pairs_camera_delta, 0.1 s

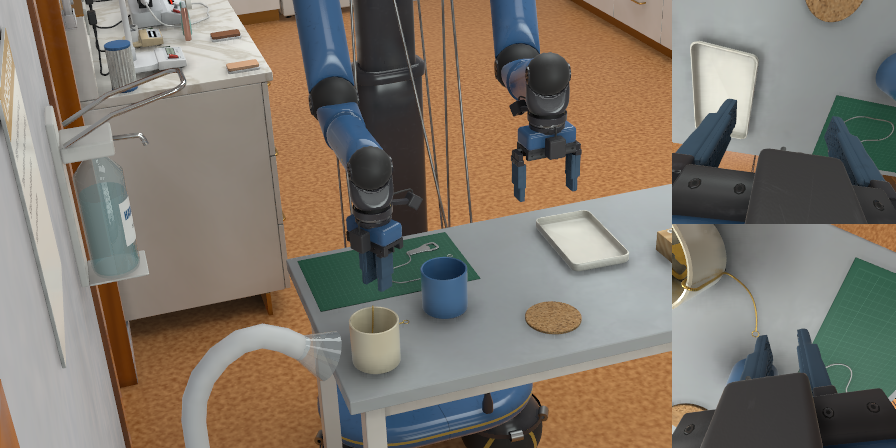R 74 100 1875, 7 88 48, -69 -30 66, 28. L 388 -67 1918, 8 88 47, -96 19 -20, 94. Base. Camera 1066, -8 -88 -47

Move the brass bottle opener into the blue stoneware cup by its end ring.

R: position x=+13 y=+10 z=-9 rotation rx=+0.3 ry=+8.1 rz=+4.0 | L: position x=+0 y=+0 z=+0 | base forward=+0 left=+0 turn_left=+0.0
